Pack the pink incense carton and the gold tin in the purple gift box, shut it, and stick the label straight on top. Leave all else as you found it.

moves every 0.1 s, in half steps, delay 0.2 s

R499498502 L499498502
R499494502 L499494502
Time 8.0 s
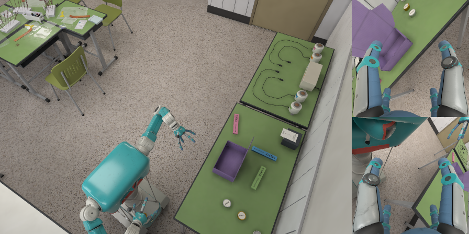C557 R438886333523559577596500472126t500427623i572500623m500572623r428500623e390908260 L507878442560564452439499421126t500573623i573500623m500427623r427500623e456894515

R497488501e495486496 L497488501e508498497
R497480501e487472495 L497480501e513494495
R497472501e486464497 L497472501e513486495
R498464499e488458497 L497464501e512478496
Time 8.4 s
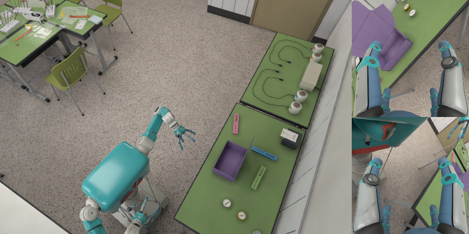C557 R438885333523559577596500472126t500427623i572500623m500572623r428500623e390907260 L507877442560564452439499421126t500573623i573500623m500427623r427500623e456894515

R500458500e488452497 L500458500e513470495
R499450502e490444498 L500450500e512462496
R499444502e492440499 L499444502e515456495
R498446499e492444499 L497448501e512458496
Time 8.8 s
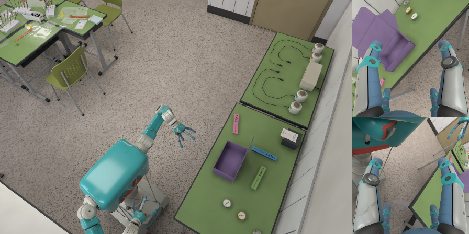C557 R438876333523559577596500472126t500427623i572500623m500572623r428500623e387897259 L507868442560564452439499421126t500573623i573500623m500427623r427500623e460889513

R500454500e491452501 L498454499e507464499
R499456502e493454501 L500454500e505462498
R499458502e493456501 L499456502499500497500e503464499
R498462499e493460501 L499462502e500468500
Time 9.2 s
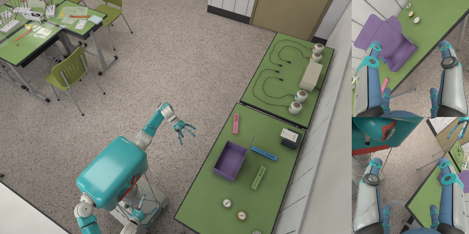C557 R438865333523559577596500472126t500427623i572500623m500572623r428500623e386885259 L507857442560564452439499421126t500573623i573500623m500427623r427500623e463879513

R498462499e493462501 L500462500500500500500e503468499
R500456500e495458502 L498458499e505462498
R499456502e495456502 L498458499e505462498
R499460502e493458501 L499460502e503464499
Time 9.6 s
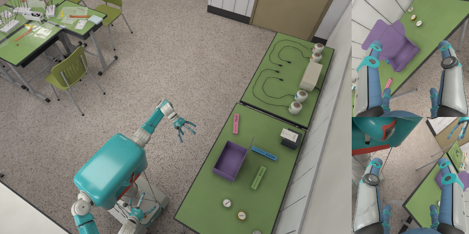C557 R438858333523559577596500472126t500427623i572500623m500572623r428500623e384875259 L507850442561564452439499421126t500573623i573500623m500427623r427500623e463871512

R500458500e493456501 L499456502e503462499
R498454499e495454502 L499454502e505460498
R497456501e496456500 L500456500e505460498
R499464502e496462500 L500462500e503466499
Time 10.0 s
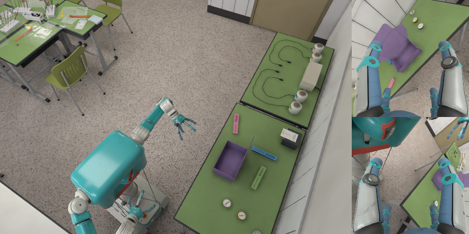C557 R438849333523559577596500472126t500427623i572500623m500572623r428500623e383866260 L507841442560564452439499421126t500573623i573500623m500427623r427500623e464863512

R500464500e496464500 L500464500e503468499
R500462500e496462500 L497462501e503468497
R498460499e496462500 L497460501e503466497
R498462499e496462500 L500462500e503466497
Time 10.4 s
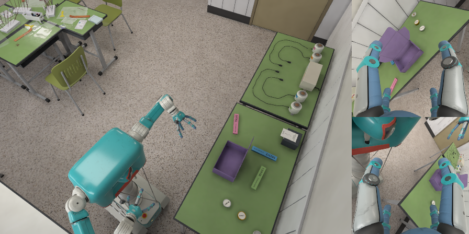C557 R438840333523559577596500472126t500427623i572500623m500572623r428500623e382857260 L507832442560564452439499421126t500573623i573500623m500427623r427500623e465855512

R500464500e496464500 L500464500e503468497
R499460502e497462501 L499460502e503466497
R499458502e497460501 L499460502e503464497
R499460502e497460501 L498460499e503466497
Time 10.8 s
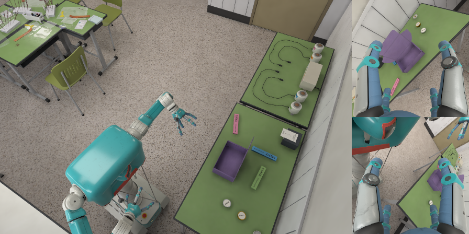C557 R438833333523559577596500472126t500427623i572500623m500572623r428500623e381848260 L507825442560564452439499421126t500573623i573500623m500427623r427500623e466847511

R500460500e496460500 L498460499e504464495
R500458500e496458500 L500456500e506462496
R498456499e496456498 L499456502e506462496
R497460501e496460498 L499462502e506466496
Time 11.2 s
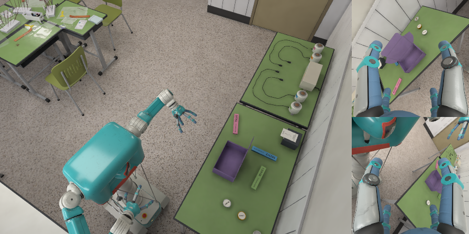C557 R438823333523559577596500472126t500427623i572500623m500572623r428500623e381839260 L507815442560564452439499421126t500573623i573500623m500427623r427500623e467840510

R499466502e497466501 L499466502e506472496
R499468502e497468501 L500468500e505474493
R500472500e494470500 L498472499500500500500e502478494
R498478499e494476500 L497480501e502486494
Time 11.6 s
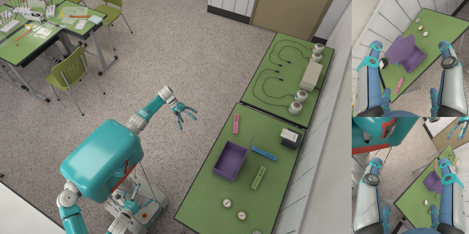C557 R438816333523559577596500472126t500427623i572500623m500572623r428500623e380830260 L507807442560564452439499421126t500573623i573500623m500427623r427500623e468832510

R497488501e496488498 L499488502e505496493
Le504498495
hold
R500496500
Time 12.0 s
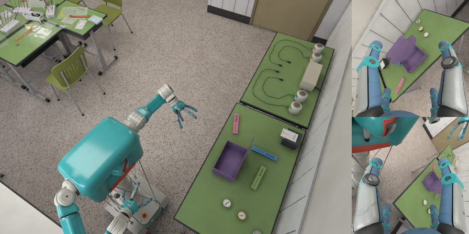C557 R438812333523559577596500472126t500427623i572500623m500572623r428500623e379825260 L507804442560564452439499421126t500573623i573500623m500427623r427500623e469829508

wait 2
B500500502
B500500506
B500500514
B501500522
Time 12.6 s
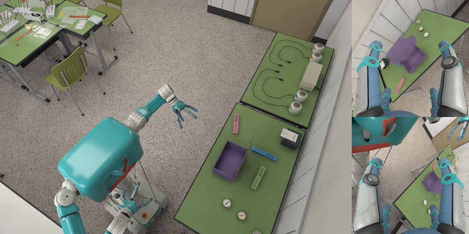C557 R438812333523559577596500472126t500427623i572500623m500572623r428500623e379825260 L507804442560564452439499421126t500573623i573500623m500427623r427500623e469829508

L494496504 B501501529
B500502534
R502498501 B500502541
B501503547
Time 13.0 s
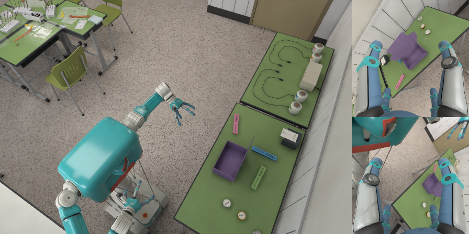C557 R441812335519559578597500476126t500427623i572500623m500572623r428500623e386825259 L504804447562564455442499418126t500573623i573500623m500427623r427500623e462829512

L501498503 B502504553
B502506558
B501507561
B501508564
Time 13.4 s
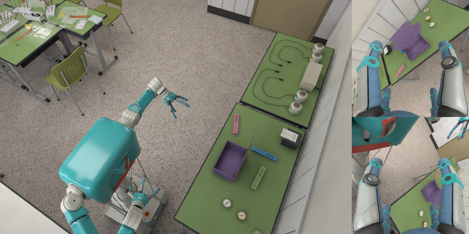C557 R448812343508559580600500491126t500427623i572500623m500572623r428500623e404825260 L494804463568564464455499411126t500573623i573500623m500427623r427500623e445829521

B501510569
B502512573
R501498503 L499498502 B502514576
B503516577
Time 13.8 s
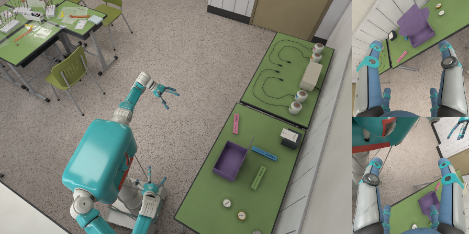C557 R455812353494559580600500507126t500427623i572500623m500572623r428500623e428825265 L480804480573564476470499405126t500573623i573500623m500427623r427500623e418830529

B504518578
B504520579
B505521578
B506523579
